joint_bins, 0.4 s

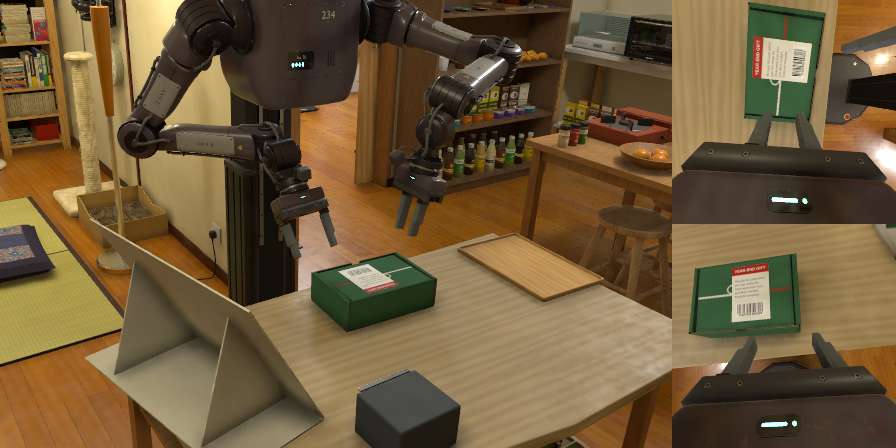R joints -31 23 -47 130 55 -49 -4, 312 -100 866, 58 5 -82, -3 -100 -8, 80. L joints 72 38 -89 105 -71 -9 61, 420 61 919, -2 -26 -97, -100 4 1, 34. Torso joints 799. Base. Camera 1417 -823 1494, -75 53 -40, 56 83 3

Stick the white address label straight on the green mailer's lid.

128 128 128 128 129 128 127 185 119 74 115 85 143 114 132 0 128 128 128 128
